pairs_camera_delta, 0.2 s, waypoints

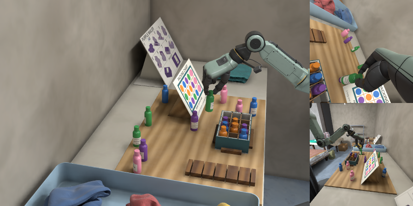R 224 -48 1603, -17 71 68, -95 6 -29, 6, tips 19 37 149, 21 70 150, 8 54 76, -14 51 68. Base. Camera 908, 0 -89 -46

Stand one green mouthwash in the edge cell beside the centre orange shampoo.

position x=+49 y=+9 z=-15 rotation rx=+0.1 ry=-3.8 rz=-2.5 grip=-6 thumb thumb_x=+1 thumb_y=+13 thumb_z=-4 index index_x=+2 index_y=-12 index_z=-4 middle middle_x=+0 middle_y=+0 middle_z=+0 ring ring_x=+0 ring_y=+0 ring_z=+0 | base forward=+0 left=+0 turn_left=+0.0
